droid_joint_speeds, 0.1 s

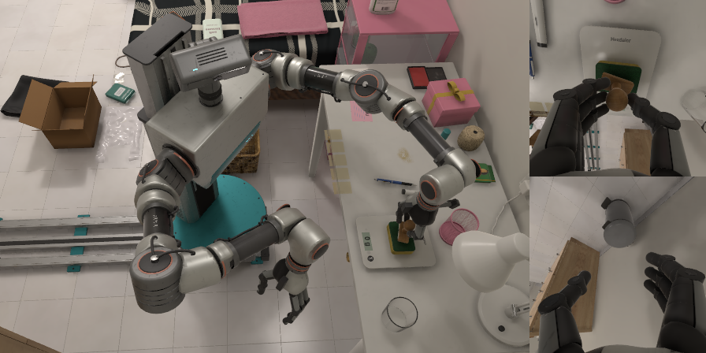R joints 128 42 -120 123 106 -101 76, 498 -328 105, -4 -46 -89, 100 -9 0, 80, tips 0 -50 145, 23 48 146, 0 48 147, -23 48 146. L joints 111 3 -120 37 -54 91 -25, 694 60 123, -1 0 -100, 60 -80 0, 26, tips 0 22 145, 23 -19 146, 0 -22 147, -23 -19 146. Torso joints 454. Base. Camera 622 -603 1215, -28 44 -85, 83 56 2

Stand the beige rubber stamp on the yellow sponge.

[0.00, 0.01, 0.00, 0.00, 0.00, 0.00, 0.00, 0.37, 0.000, 0.000, 0.000, 0.000, 0.000, 0.000, 0.000, 0.000, 0.000, 0.000, 0.000, 0.000, -0.03, -0.02, -0.01, -0.04, -0.01, -0.01, -0.02, 0.82, 0.000, 0.000, 0.000, 0.000, 0.000, 0.000, 0.000, 0.000, 0.000, 0.000, 0.000, 0.000, 0.000, 0.000, 0.000, 0.00]
